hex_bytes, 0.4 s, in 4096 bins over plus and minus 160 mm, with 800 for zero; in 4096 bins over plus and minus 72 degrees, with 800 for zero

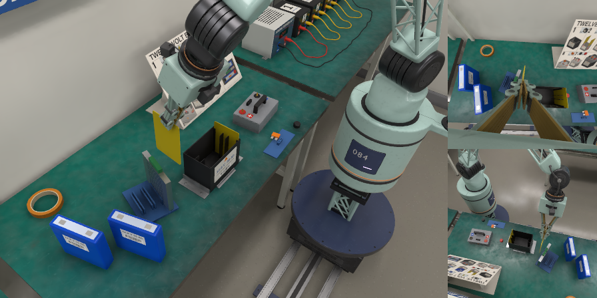R -116 609 683, -34 90 27, 65 2 76, 0. Base. Camera 932, 3 72 69, 100 -3 0

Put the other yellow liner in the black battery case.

611BA08FE83E7FA78AFFF800800800
